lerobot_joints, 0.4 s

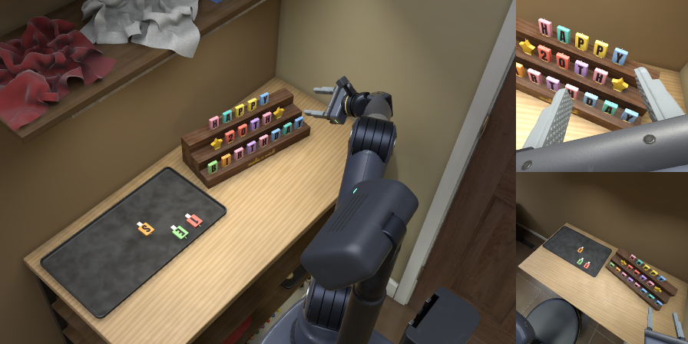R joints 65 55 58 72 63 49, 502 -512 275, 90 7 -43, 26 -87 42, 65. Torso joints 536. Base. Camera -223 644 1461, 42 -52 -74, -76 -65 4
{"j1.pos": 65.4, "j2.pos": 54.5, "j3.pos": 58.0, "j4.pos": 72.2, "j5.pos": 63.0, "j6.pos": 48.8, "grip.pos": 59, "t1.pos": 535.9, "forward.pos": 0.0, "left.pos": 0.0, "turn_left.pos": 0.0}

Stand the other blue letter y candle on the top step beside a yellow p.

{"j1.pos": 66.5, "j2.pos": 52.3, "j3.pos": 60.4, "j4.pos": 72.0, "j5.pos": 63.4, "j6.pos": 48.5, "grip.pos": 59, "t1.pos": 535.8, "forward.pos": 0.0, "left.pos": 0.0, "turn_left.pos": 0.0}
